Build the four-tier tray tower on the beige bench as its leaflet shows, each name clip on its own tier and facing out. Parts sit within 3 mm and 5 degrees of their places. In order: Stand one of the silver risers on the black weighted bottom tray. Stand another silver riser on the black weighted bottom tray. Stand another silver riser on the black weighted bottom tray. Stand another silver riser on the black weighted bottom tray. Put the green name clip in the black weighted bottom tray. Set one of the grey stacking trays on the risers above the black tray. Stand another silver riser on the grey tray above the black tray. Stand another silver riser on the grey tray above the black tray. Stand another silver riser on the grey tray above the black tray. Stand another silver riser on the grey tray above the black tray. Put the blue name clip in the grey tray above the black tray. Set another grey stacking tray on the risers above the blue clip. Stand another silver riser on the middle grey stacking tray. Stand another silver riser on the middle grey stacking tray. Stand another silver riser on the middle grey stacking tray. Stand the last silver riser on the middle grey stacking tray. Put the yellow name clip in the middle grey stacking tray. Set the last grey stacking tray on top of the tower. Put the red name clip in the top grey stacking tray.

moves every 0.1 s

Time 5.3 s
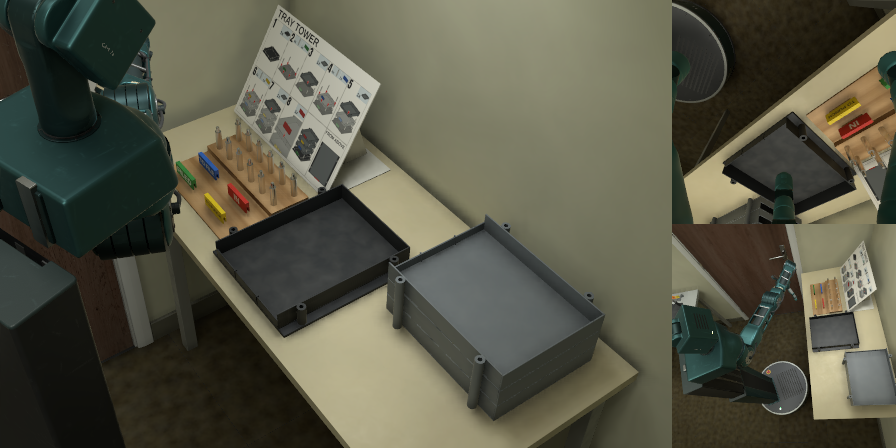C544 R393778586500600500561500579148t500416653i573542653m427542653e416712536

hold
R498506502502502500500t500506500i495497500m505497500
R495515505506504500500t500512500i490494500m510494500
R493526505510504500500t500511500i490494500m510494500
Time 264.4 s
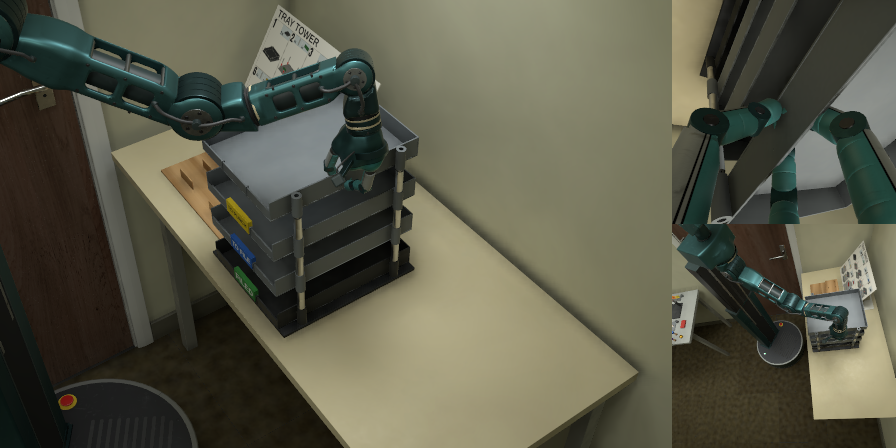C544 R504762555479593531447462576000t500489652i506503651m495503652e442715545

R499502500
R499502499
R499501499
hold
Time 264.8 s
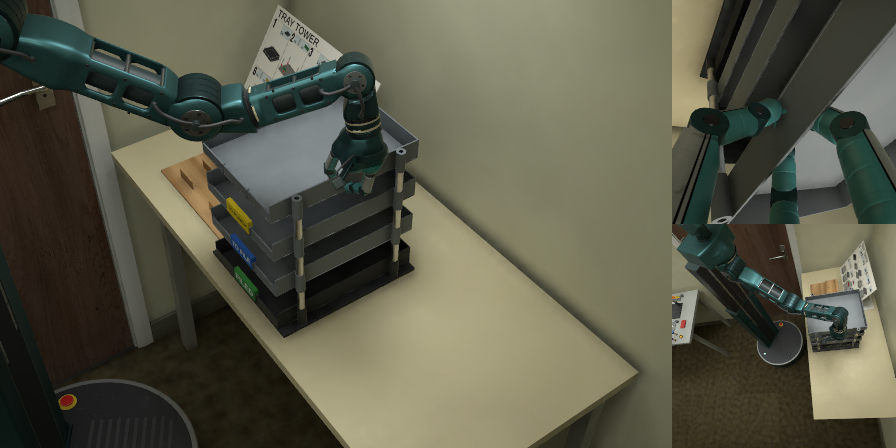C544 R504764555479593531447463576000t500489652i506503651m495503652e442715545

hold
R499501500500500500500t500528481i470482471m531482470
Rt500514491i485491487m515491486
Rt500496498i505503498m495503498
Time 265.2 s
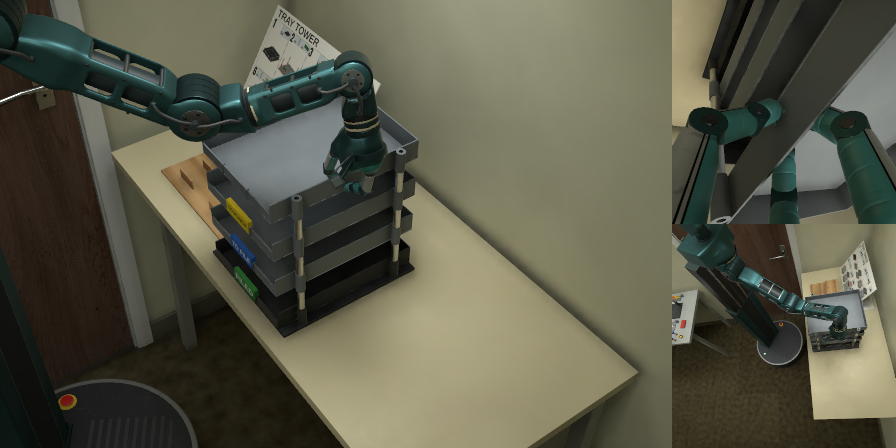C544 R504764555480593530447464577000t500488651i506503651m494503651e441716545

Rt500489501i513508501m487508501
Rt500489501i515508502m485509502
Rt500491502i512507503
Rt500498501i504502501m496502501
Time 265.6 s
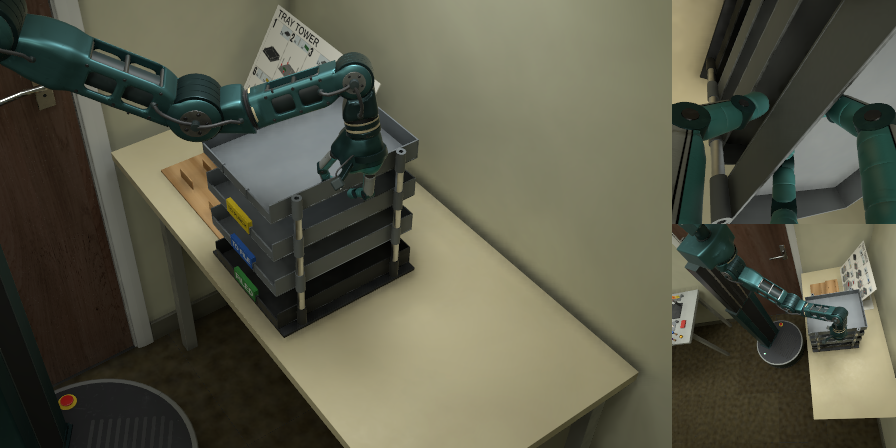C544 R504764555479593531447463576028t500477652i519511652m481511652e442715545

Rt500501500
Ri499499500
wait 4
R501500500
hold
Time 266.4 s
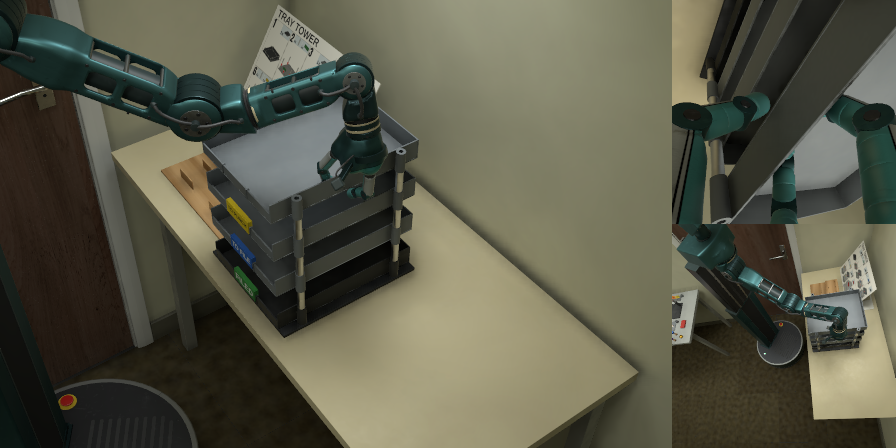C544 R504764555479593531447463576028t500478652i519511652m480511653e442715545

hold
hold
R500490500t500499500i501500500m499500500
R499478501499500499500
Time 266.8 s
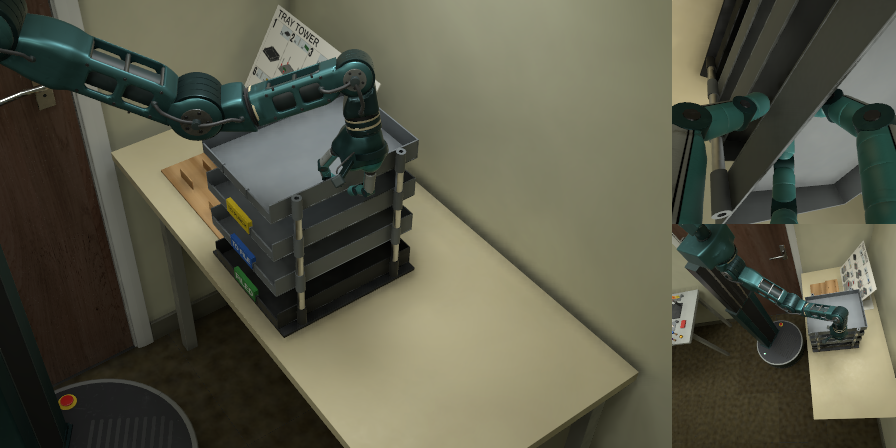C544 R504761555479593531447463576029t500478652i520511652m480511653e442715545

R497468505497497498500
R494464512494493497500
R486470526489488494500
R478480541485484492500
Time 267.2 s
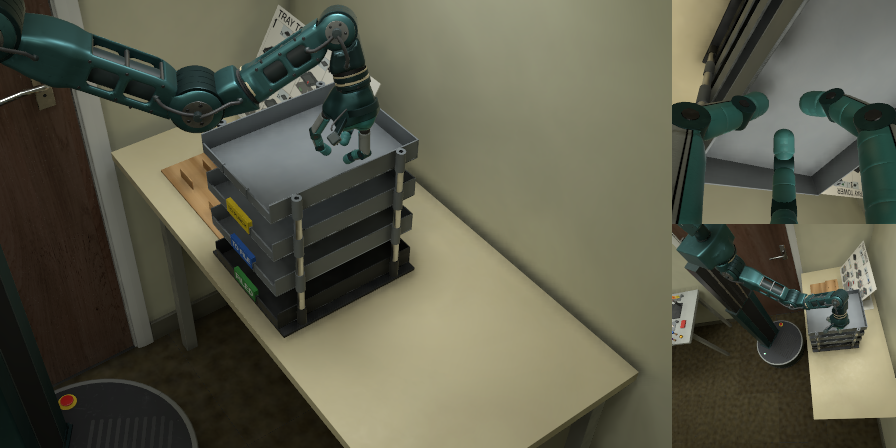C544 R501749560483596520437474573030t500477652i520512652m480512653e441716551

R473489548485483493500
R471495549487484494500
R470499547489486495500
R470501546491488496500
